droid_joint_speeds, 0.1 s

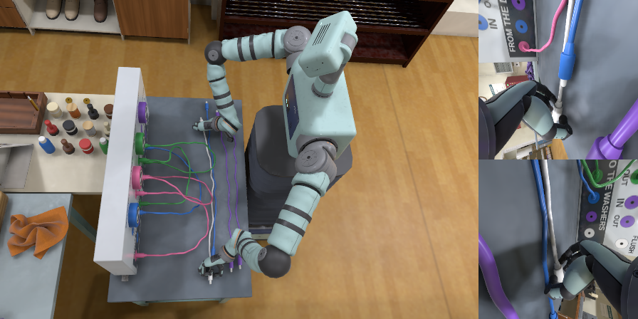R joints 74 23 -124 104 63 -116 139, 372 -169 2, 14 -64 -75, 98 21 0, 14, tips 14 20 91, 14 58 92, 5 36 62. L joints 54 74 -118 107 16 -80 118, 340 493 2, 2 66 -75, -100 3 0, 14, tips 14 -20 90, 14 -58 91, 5 -37 62. Torso joints 327. Base. Camera 413 654 1382, -13 -42 -90, -99 5 12

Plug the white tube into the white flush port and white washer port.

[0.00, 0.00, 0.00, -0.01, 0.00, 0.01, -0.01, 0.82, 0.000, 0.000, 0.000, 0.000, 0.000, 0.000, 0.000, 0.000, 0.000, 0.00, 0.00, 0.00, -0.01, 0.00, 0.01, 0.00, 0.82, 0.000, 0.000, 0.000, 0.000, 0.000, 0.000, 0.000, 0.000, 0.000, 0.000, 0.000, 0.000, 0.00]
